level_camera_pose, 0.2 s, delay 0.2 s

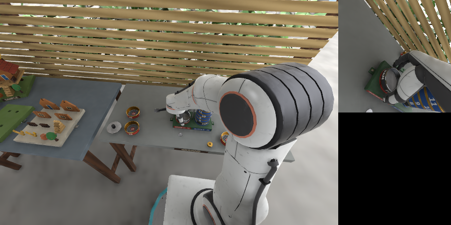R 91 677 532, 25 97 -1, 12 -2 99, 109, tips 21 1 177, 34 131 178, 9 131 178, -14 57 86, -31 57 77. Base. Camera 736, 0 77 63, 100 0 0
R523669383525597499512498599109t500500500i500500500m500500500r500500500l500500500 B500500500

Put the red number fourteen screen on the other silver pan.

R521662382525597499512498599108t500501500i500501500m500501500r500500505l501498505
